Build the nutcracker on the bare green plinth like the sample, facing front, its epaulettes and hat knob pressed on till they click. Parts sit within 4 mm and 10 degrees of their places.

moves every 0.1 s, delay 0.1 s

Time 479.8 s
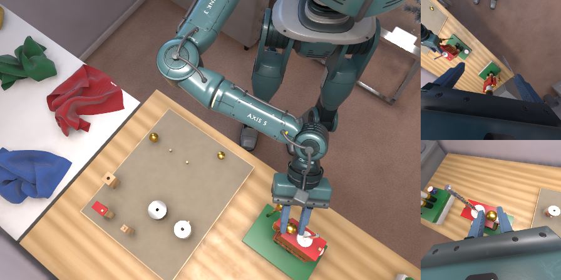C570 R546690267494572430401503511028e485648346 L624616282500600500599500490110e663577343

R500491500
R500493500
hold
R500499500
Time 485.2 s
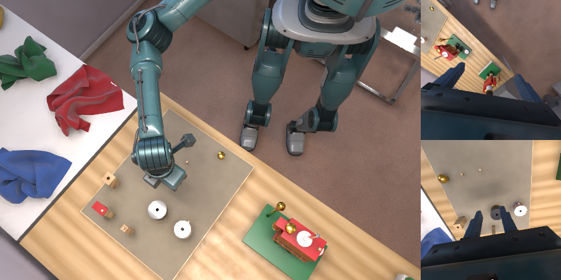C570 R472714302501600500576499435039e465663376 L624616282500600500599500490110e663577343

R470504507500540500500
R469503508500539500500
R468503509500539500500
R466503509500539501500
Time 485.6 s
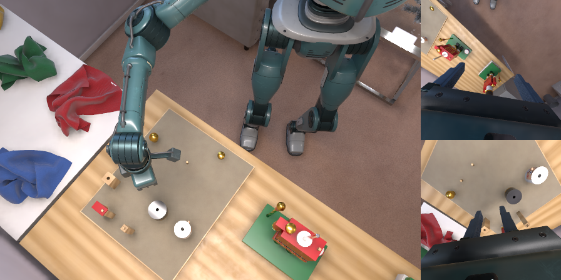C570 R459716305502600501526500404039e464663380 L624616282500600500599500490110e663577343

R463503509500539501500
R461503510500539501500
R461504510500535500500
R464507509499529500500
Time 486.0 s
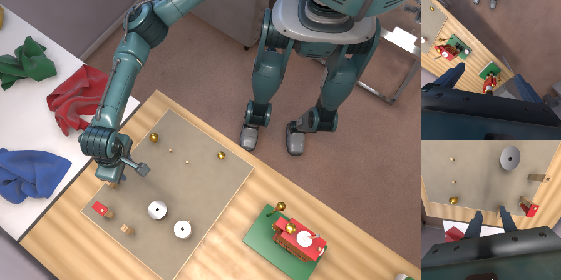C570 R444717309501600501468501405039e463663381 L624616282500600500599500490110e663577343

R475510506500520501500
R487512503500511501500
R495508501500505501500
hold
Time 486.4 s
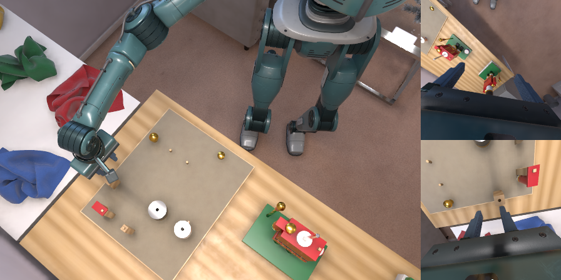C570 R432721312502600501440501420039e463662380 L624616282500600500599500490110e663577343

hold
hold
B504499500
B516496500
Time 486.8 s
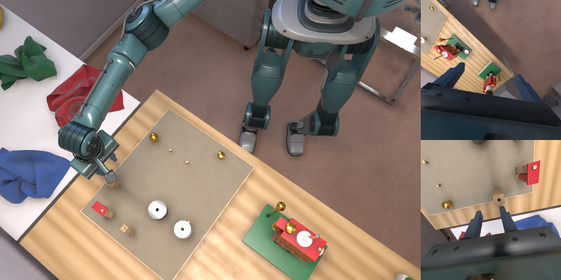C570 R432722312501600501438501421039e463663380 L624616282500600500599500490110e663577343

B532492500
B544489500
B547488500
B542489500
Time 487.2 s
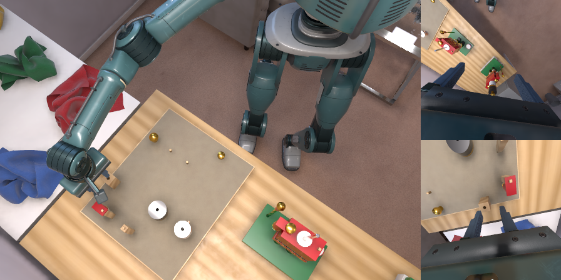C570 R427722298501600501439501421039e459663368 L618616268500600500599500490110e659577332

B530492500
B514496500
hold
hold
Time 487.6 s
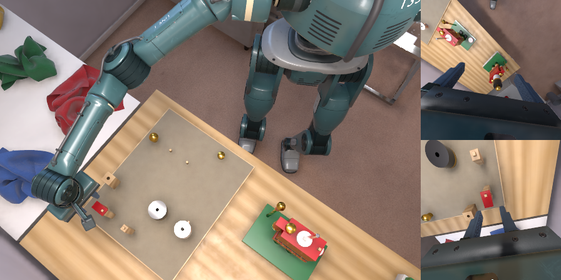C570 R423723287501600501439501421039e454663355 L614617256501600501599499490110e654577318

hold
hold
hold
hold
